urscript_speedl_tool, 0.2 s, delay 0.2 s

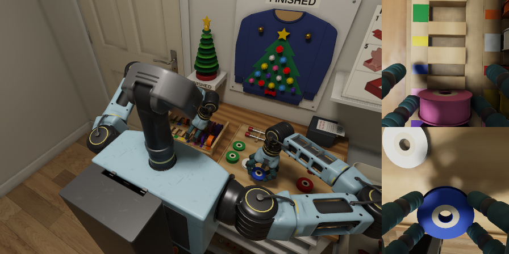R 237 733 548, -12 99 7, 86 14 -48, 41, tips 19 -28 130, 19 29 131, -19 30 131, -19 -30 131. L -11 746 794, -32 93 17, 47 0 88, 76, tips 19 46 131, 19 -46 131, -19 -35 132, -19 35 132. Base. Camera 802, -3 66 75, 100 4 0

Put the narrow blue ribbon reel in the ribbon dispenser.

speedl(in_tool([0.137, -0.160, -0.018, 0.64, -0.02, -0.01]), a=5) # right
rq_move(197) # right
set_thumb([0.000, 0.000, 0.000]) # right
set_index([0.000, -0.007, 0.000]) # right
set_middle([0.000, 0.000, 0.000]) # right
set_ring([0.000, 0.005, -0.002]) # right
speedl(in_tool([0.000, 0.000, 0.000, 0.00, 0.00, 0.00]), a=5) # left
rq_move(78) # left
set_thumb([0.000, 0.000, 0.000]) # left
set_index([0.000, 0.000, 0.000]) # left
set_middle([0.000, -0.023, 0.003]) # left
set_ring([0.000, 0.025, 0.003]) # left
set_base([0.000, 0.000, 0.00])
